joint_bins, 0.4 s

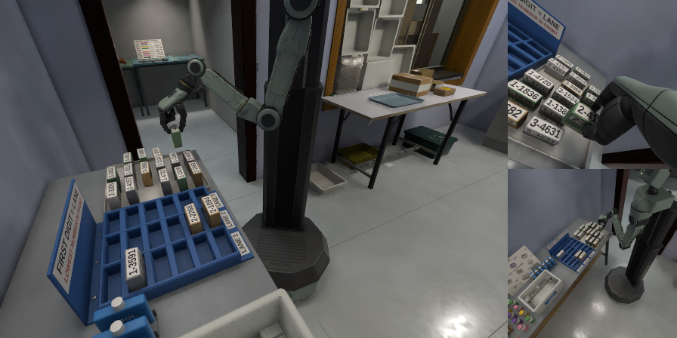R joints 92 7 121 19 -94 -25, 147 -484 182, 1 -3 -100, 50 -86 3, 16, tips 20 32 148, 21 79 150, 8 54 76, -13 51 67. Torso joints 730. Base. Camera 1047 -25 587, -84 -12 -54, -13 99 -1

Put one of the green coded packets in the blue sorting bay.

78 133 122 99 139 164 2 128 128 128 128 128 128 128 128 128 128 128 128 128 128 128 128
